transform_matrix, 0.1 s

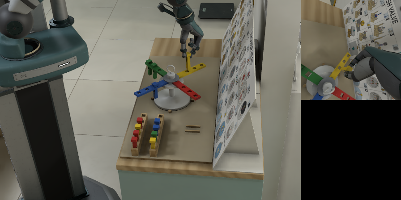R 182 547 183, 13 -35 -93, -7 93 -36, 4, tips 15 34 124, 15 62 125, 7 45 63. Base. Camera 1473 -173 1061, -74 32 -59, 44 90 -6
matrix: -0.988 -0.071 0.134 0.182 -0.114 0.931 -0.348 0.547 -0.100 -0.359 -0.928 0.183; gripper: 0.004; thumb: 0.015 0.034 0.124; index: 0.015 0.062 0.125; middle: 0.007 0.045 0.063
base: 0.000 0.000 0.000

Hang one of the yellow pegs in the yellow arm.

matrix: -0.986 -0.088 0.139 0.171 -0.132 0.929 -0.346 0.544 -0.099 -0.360 -0.928 0.180; gripper: 0.000; thumb: 0.016 0.044 0.121; index: 0.017 0.052 0.122
